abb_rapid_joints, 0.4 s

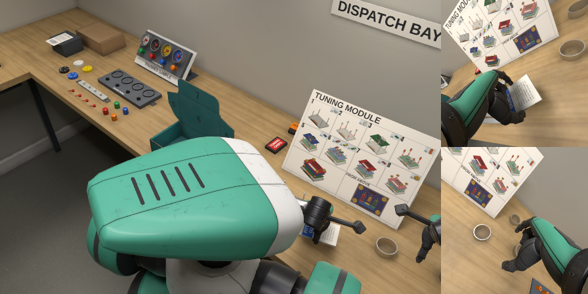R joints 50 94 -48 122 67 -58 43, 451 -375 1019, -1 0 -100, 99 -11 -1, 53, tips 15 0 124, 15 93 125, 6 43 74, -10 41 66, -22 39 59. L joints 77 5 -88 102 37 -100 97, 412 -118 954, 0 -1 -100, -99 -10 1, 45, tips 15 -8 122, 15 -91 121, 7 -45 63, -10 -41 57, -22 -41 51. Torso joints 299. Base. Camera -295 -196 1886, 64 36 -68, 49 -87 0
T_ROB_R: MoveAbsJ [50.3,93.5,-48.2,122.1,66.8,-58.4,43.4], vmax, fine, tool0;
T_ROB_R: g_MoveTo 53.4;
T_ROB_R: Set_thumb [14.8,-0.2,124.1];
T_ROB_R: Set_index [14.8,93.3,125.4];
T_ROB_R: Set_middle [6.1,43.2,73.8];
T_ROB_R: Set_ring [-9.9,40.8,65.6];
T_ROB_R: Set_little [-21.6,38.9,59.2];
T_ROB_L: MoveAbsJ [76.7,5.0,-87.5,101.6,36.6,-100.0,96.8], vmax, fine, tool0;
T_ROB_L: g_MoveTo 45.1;
T_ROB_L: Set_thumb [15.4,-7.8,122.4];
T_ROB_L: Set_index [14.7,-91.2,120.8];
T_ROB_L: Set_middle [6.6,-44.7,62.5];
T_ROB_L: Set_ring [-9.6,-41.4,56.8];
T_ROB_L: Set_little [-21.7,-41.2,51.3];
Set_torso [298.6];
Set_base [0.0,0.0,0.0];

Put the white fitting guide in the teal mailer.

T_ROB_R: MoveAbsJ [50.4,93.5,-48.1,122.2,66.9,-58.6,43.4], vmax, fine, tool0;
T_ROB_R: g_MoveTo 53.6;
T_ROB_R: Set_thumb [14.8,-0.4,124.0];
T_ROB_R: Set_index [14.8,93.5,125.4];
T_ROB_R: Set_middle [6.4,43.2,73.7];
T_ROB_R: Set_ring [-9.9,40.8,65.2];
T_ROB_R: Set_little [-21.0,38.8,58.3];
T_ROB_L: MoveAbsJ [80.5,24.3,-81.0,117.0,43.2,-98.2,87.4], vmax, fine, tool0;
T_ROB_L: g_MoveTo 29.9;
T_ROB_L: Set_thumb [14.3,-15.7,120.6];
T_ROB_L: Set_index [15.8,-75.3,120.0];
T_ROB_L: Set_middle [6.6,-44.7,62.4];
T_ROB_L: Set_ring [-10.6,-42.3,55.9];
T_ROB_L: Set_little [-21.6,-42.1,50.4];
Set_torso [297.7];
Set_base [0.0,-0.1,0.0];
